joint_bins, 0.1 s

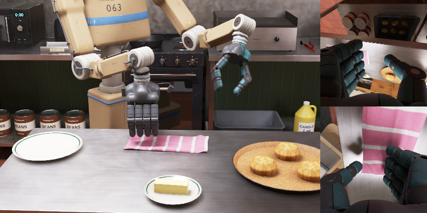R joints 18 0 94 2 -109 48, 501 -203 955, 2 1 -100, 74 -67 1, 57, tips 0 -43 180, 43 40 183, 14 40 183, -14 40 183, -43 40 183. L joints 31 16 85 45 -100 -119, 599 160 1057, 12 -47 -87, 72 64 -25, 51, tips 0 41 181, 43 -36 183, 14 -36 183, -14 -36 183, -43 -36 183. Torso joints 719. Camera 1706 -1188 1592, -70 62 -34, 67 75 -1

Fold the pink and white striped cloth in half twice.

132 128 123 128 130 156 93 128 128 128 128 128 128 128 128 128 128 128 128 128 128 128 128 128 128 128 128 128 83 128 128 128 128 128 128 128 128 128 128 128 128 128 128 128 128
